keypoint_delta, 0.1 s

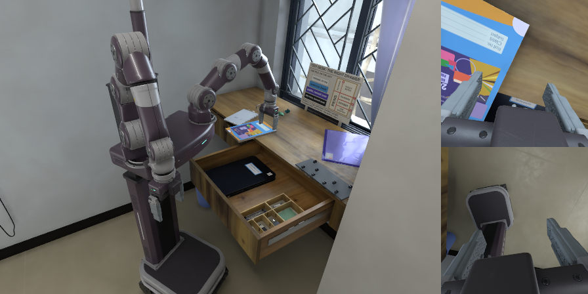R -171 630 633, 0 100 -1, -54 -1 -84, 94. L 275 738 1408, -1 100 -1, 65 0 -76, 94. Base. Camera 1696, 0 54 84, 100 1 0

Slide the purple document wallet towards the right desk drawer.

R500500500 L500500500499499500499499500 B479547467
